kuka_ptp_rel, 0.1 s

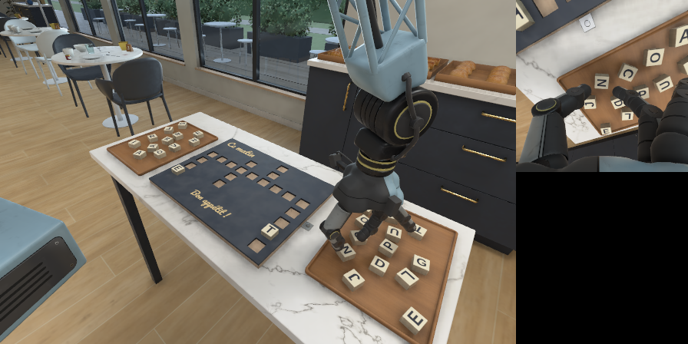R joints 45 39 -6 112 7 29 -7, 460 -462 67, 0 -1 -100, 68 -73 1, 37, tips 0 -31 176, 30 124 157, 0 29 178, -30 124 157. Torso joints 547. Camera 58 -404 485, 76 29 -58, 36 -93 1

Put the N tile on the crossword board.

PTP_REL {A1 -0.01, A2 0.35, A3 -0.04, A4 -0.12, A5 0.23, A6 -0.16, A7 0.33}
GRIP(37.3)
